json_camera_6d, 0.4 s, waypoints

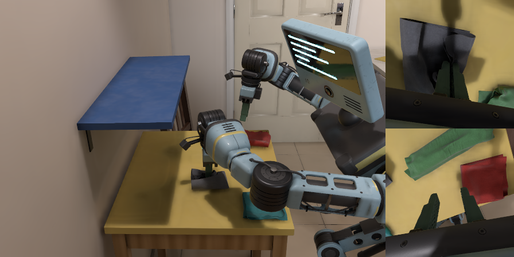R 190 -48 1389, -11 89 44, 29 -39 87, 37. L 53 150 1268, -2 82 57, -1 -57 82, 3. Base. Camera 715, -5 -90 -44
{"right": {"position": [0.190, -0.048, 1.389], "rotation": [-0.952, -0.220, 0.215, 0.288, -0.393, 0.873], "gripper": 0.037}, "left": {"position": [0.053, 0.150, 1.268], "rotation": [-1.000, -0.014, -0.024, -0.012, -0.566, 0.824], "gripper": 0.003}, "base": [0.000, 0.000, 0.000]}

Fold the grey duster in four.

{"right": {"position": [0.190, -0.048, 1.389], "rotation": [-0.952, -0.220, 0.215, 0.288, -0.393, 0.873], "gripper": 0.037}, "left": {"position": [0.053, 0.149, 1.266], "rotation": [-1.000, -0.014, -0.024, -0.012, -0.566, 0.824], "gripper": 0.003}, "base": [0.000, 0.000, 0.000]}
